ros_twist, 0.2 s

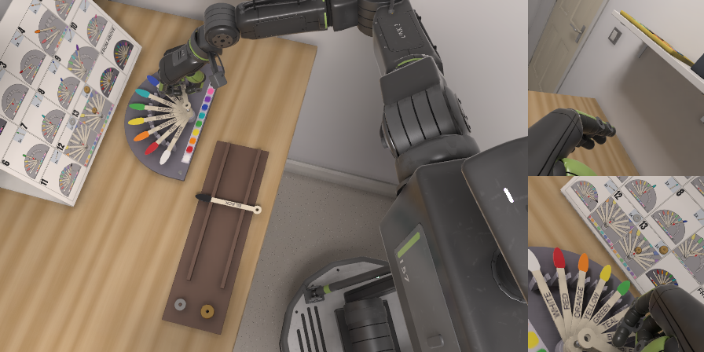R 388 -555 57, -1 0 -100, 100 -6 -1, 0, tips 17 35 106, 19 56 108, 6 45 63, -10 42 56, -22 42 51. L 491 130 412, 70 -62 -35, -65 -76 3, 96, tips 15 12 123, 21 -106 124, 4 -106 125, -13 -107 122, -28 -104 102. Base. Camera 309 59 1035, -6 -37 -93, -98 18 -1

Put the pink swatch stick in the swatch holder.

right_twist: {linear: {x: -0.001, y: 0.002, z: -0.020}, angular: {x: 0.00, y: 0.00, z: 0.00}}
right_gripper: {position: 0.000}
right_thumb: {thumb_x: 0.000, thumb_y: 0.000, thumb_z: 0.000}
right_index: {index_x: 0.000, index_y: 0.000, index_z: 0.000}
right_middle: {middle_x: 0.000, middle_y: 0.000, middle_z: 0.000}
right_ring: {ring_x: 0.000, ring_y: 0.000, ring_z: 0.000}
right_little: {little_x: 0.000, little_y: 0.000, little_z: 0.000}
left_twist: {linear: {x: 0.000, y: 0.000, z: 0.000}, angular: {x: 0.00, y: 0.00, z: 0.00}}
left_gripper: {position: 0.096}
left_thumb: {thumb_x: 0.000, thumb_y: 0.000, thumb_z: 0.000}
left_index: {index_x: 0.000, index_y: 0.000, index_z: 0.000}
left_middle: {middle_x: 0.000, middle_y: 0.000, middle_z: 0.000}
left_ring: {ring_x: 0.000, ring_y: 0.000, ring_z: 0.000}
left_little: {little_x: 0.000, little_y: 0.000, little_z: 0.000}
cmd_vel: {linear: {x: 0.000, y: 0.000}, angular: {z: 0.00}}
